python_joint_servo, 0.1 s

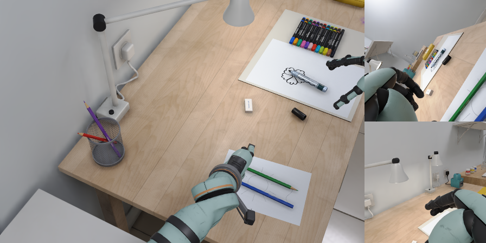R joints 80 43 -32 139 79 -126 162, 493 -23 283, 35 69 -63, 93 -35 12, 81, tips 13 -10 103, 18 89 104, 3 90 105. L joints 33 69 -26 135 52 -46 33, 494 160 73, 40 -19 -90, -59 70 -41, 24, tips 13 -14 92, 13 -65 92, 5 -37 62. Torso joints 124. Camera 3 440 910, 61 -18 -77, -30 -95 -1
right.servo_j([1.389, 0.744, -0.555, 2.426, 1.382, -2.195, 2.824])
right.gripper.move(0.081)
right.move_thumb(0.013, -0.010, 0.103)
right.move_index(0.018, 0.089, 0.104)
right.move_middle(0.003, 0.090, 0.105)
left.servo_j([0.573, 1.210, -0.453, 2.355, 0.907, -0.811, 0.581])
left.gripper.move(0.024)
left.move_thumb(0.013, -0.014, 0.092)
left.move_index(0.013, -0.065, 0.092)
left.move_middle(0.005, -0.037, 0.062)
torso.move(0.124)

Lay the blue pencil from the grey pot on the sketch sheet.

left.servo_j([0.507, 1.157, -0.376, 2.426, 0.747, -0.857, 0.629])
left.gripper.move(0.045)
left.move_thumb(0.012, 0.001, 0.103)
left.move_index(0.012, -0.082, 0.105)
